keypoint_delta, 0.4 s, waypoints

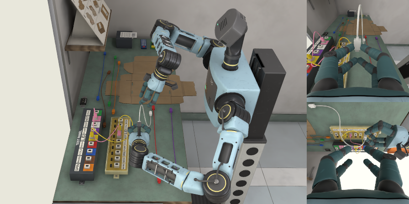R -1 870 1058, -40 92 0, 3 1 -100, 28, tips 19 -22 131, 19 22 131, -19 22 131, -19 -22 131. L -24 1004 1014, -1 31 95, 100 -1 2, 10, tips 18 12 131, 19 -14 131, -19 -7 129, -19 5 129. Base. Camera 1173, 2 64 77, 100 -4 0

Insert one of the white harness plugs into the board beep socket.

R500502483496499493496498502t500499500i500500500m500500500r500500500 L497507512487473506507473506t500496498i500507497m500501500r500499499 B500500500
